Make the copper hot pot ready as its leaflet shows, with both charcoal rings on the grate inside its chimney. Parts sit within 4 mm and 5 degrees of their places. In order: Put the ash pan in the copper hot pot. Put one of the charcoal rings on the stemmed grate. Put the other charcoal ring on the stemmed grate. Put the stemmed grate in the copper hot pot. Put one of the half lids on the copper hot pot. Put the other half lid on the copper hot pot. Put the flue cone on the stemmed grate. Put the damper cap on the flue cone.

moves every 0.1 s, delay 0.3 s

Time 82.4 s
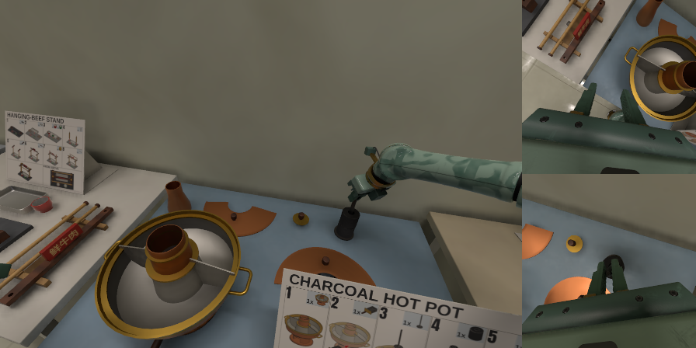C536 R576619382488591541596500528012e616549299 L395582297496588547600500510044e366552208 E484536

R479474490501492500500
R471472485500489500500
R464471483500486501500
R458471481501484501500
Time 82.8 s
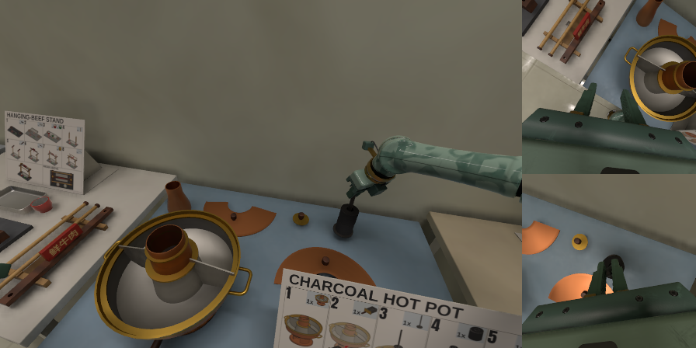C536 R572613380486591540594500534012e616547298 L395582297496588547600500510044e366552208 E484536

R456471479501482501500e494489506
R455471478500482501500
R456471478500483500500
R456471478501482500500
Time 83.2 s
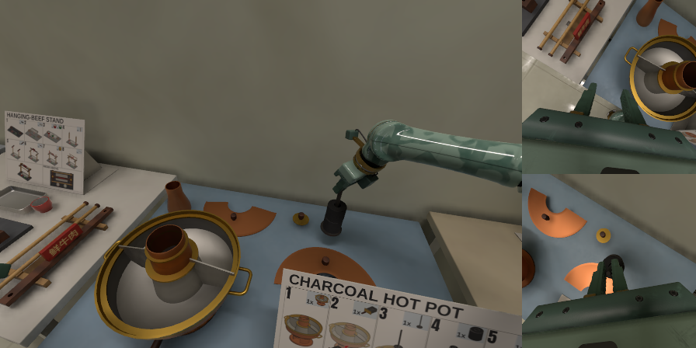C536 R555601372478591535584500554012e615544299 L395582297496588547600500510044e366552208 E484536

R455470479501482501500
R455470478500483501500
R456471477500482501500
R456471478501482501500e478486514
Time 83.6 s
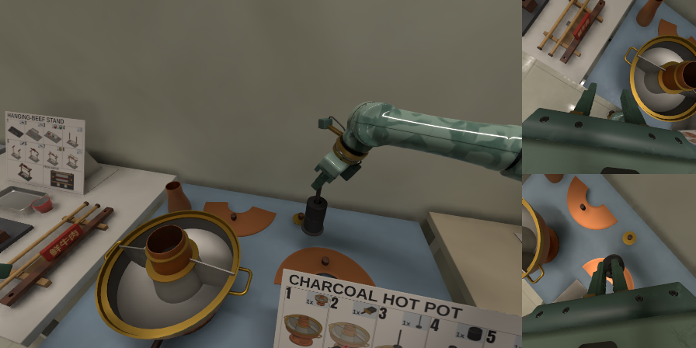C536 R536589363470591528567500574012e611540303 L395583297496588547600500510044e366552208 E484536

R456470478501483501500e475483514
R457471478501483501500
R458471478501482501500
R458471477500483500500
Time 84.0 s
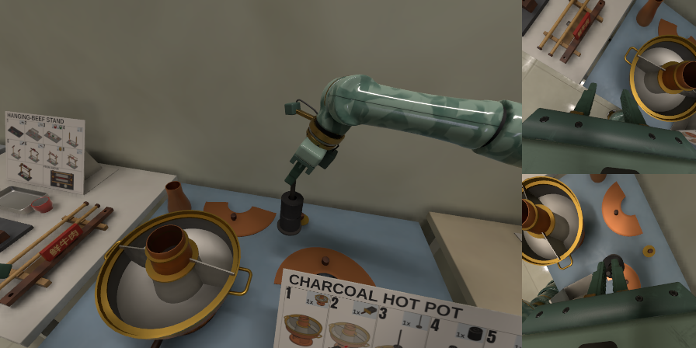C536 R516577353463591518545500589012e602535310 L395582297496588547600500510044e366552208 E484536

R459472479500484500500
R460473480501484501500
R467477482501487501500
R475481485500489501500
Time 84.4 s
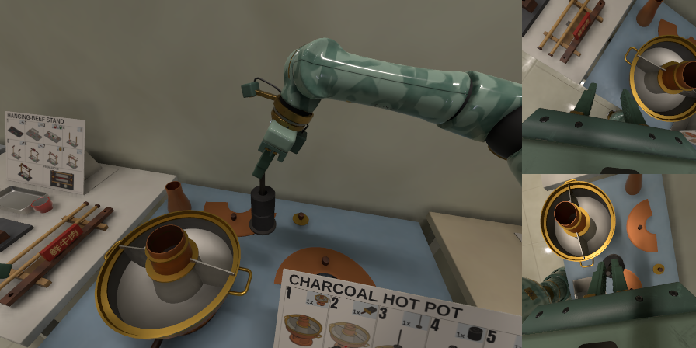C536 R497565343460591507519501598012e588528316 L395582297495588547600500510044e366552208 E484536

R483487490500492501500
R490492494501496500500
R497495497
hold
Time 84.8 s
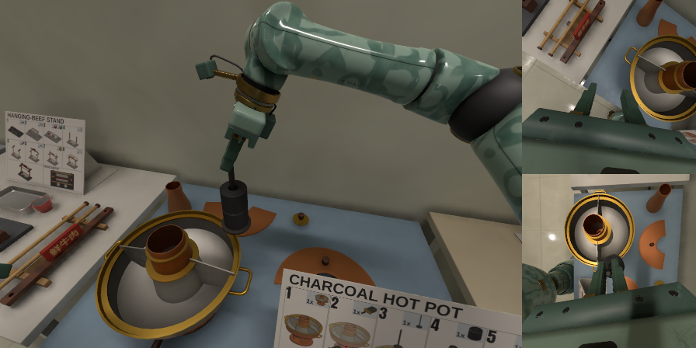C536 R484556336458591499500501600012e575523319 L395582297496588547600500510044e366552208 E484536

hold
R500498500
hold
hold
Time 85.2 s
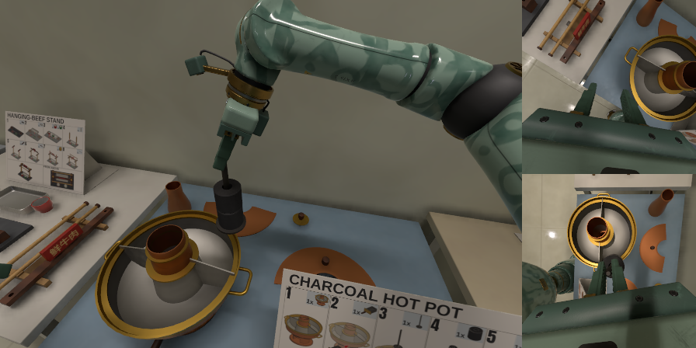C536 R482555335459591499498500600012e572522319 L395582297496588547600500510044e366552208 E484536

hold
hold
hold
R501497498
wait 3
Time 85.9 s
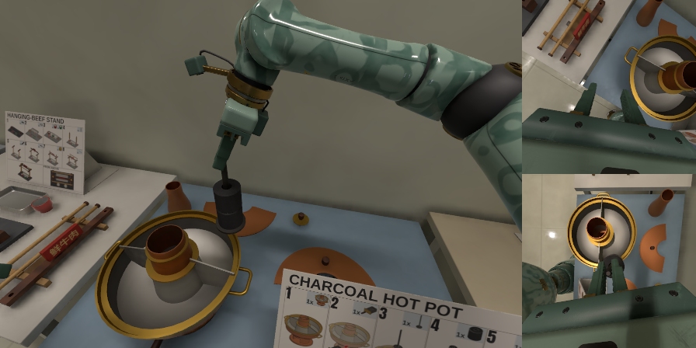C536 R482555335459591499498500600012e572522319 L395583297496588547600500510044e366552208 E484536

R499498499
R497497498
R490496496
R483494495
R474493493
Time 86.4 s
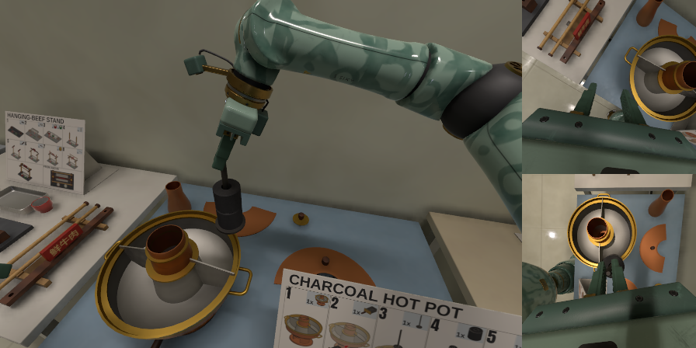C536 R481555335459591499498500600012e572522319 L395582297496588547600500510044e366552208 E484536

R467493490
R464494489500499501500
R465495489
R466498490
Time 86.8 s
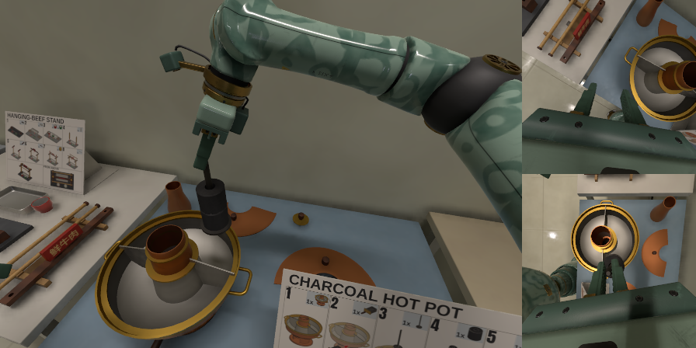C536 R472553333459591499498500600012e565520319 L395582297496588547600500510044e366552208 E484536

R468499490e470494494
R473500491
R478500492
R486499495
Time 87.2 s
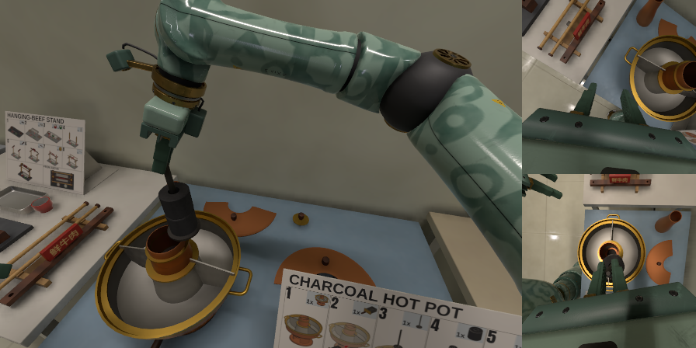C536 R456553328458591498497500600012e550519318 L395582297496588547600500510044e366552208 E484536

R493499497
R497498498
hold
hold
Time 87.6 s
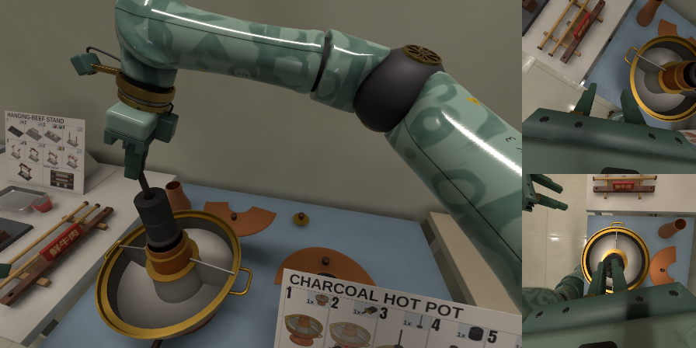C536 R447553326458591499497500600012e541518316 L395582297496588547600500510044e366552208 E484536

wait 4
R501499500
R502500500
R503500500
R504501500
R503502500
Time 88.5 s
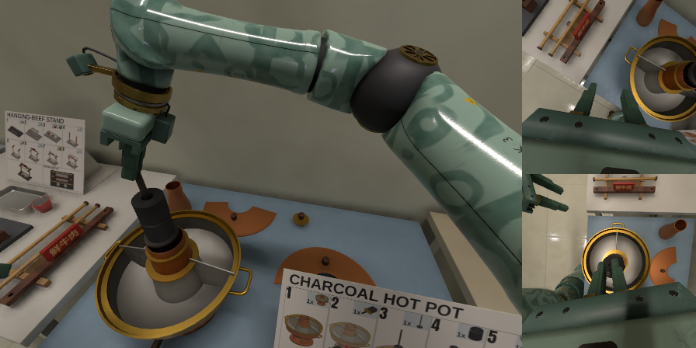C536 R447553326458591499497500600012e540518316 L395582297496588547600500510044e366552208 E484536

R502503500
R501503499
R501503499
R501502499
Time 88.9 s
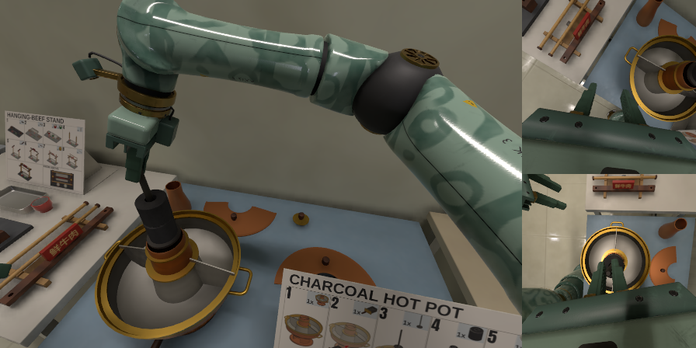C536 R448555326458591499497500600012e541519316 L395582297496588547600500510044e366552208 E484536

R501502499
R501503499
R501502499
R501500499
